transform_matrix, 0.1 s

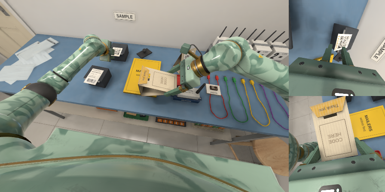R 408 -47 1005, 0 63 -78, 100 -1 -1, 103. L 658 311 907, 67 0 -75, 75 0 67, 30. Base. Camera 129 11 1364, 48 8 -87, 16 -99 0
right matrix: 0.008 1.000 -0.001 0.408 0.778 -0.006 0.628 -0.047 0.628 -0.006 -0.778 1.005; gripper: 0.103
left matrix: -0.005 0.746 0.666 0.658 1.000 0.004 0.003 0.311 -0.001 0.666 -0.746 0.907; gripper: 0.030
base: 0.000 0.000 0.000

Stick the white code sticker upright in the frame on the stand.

right matrix: 0.008 1.000 -0.001 0.408 0.778 -0.005 0.628 -0.047 0.628 -0.006 -0.778 1.005; gripper: 0.101
left matrix: 0.000 0.744 0.668 0.673 1.000 0.000 0.000 0.314 0.000 0.668 -0.744 0.895
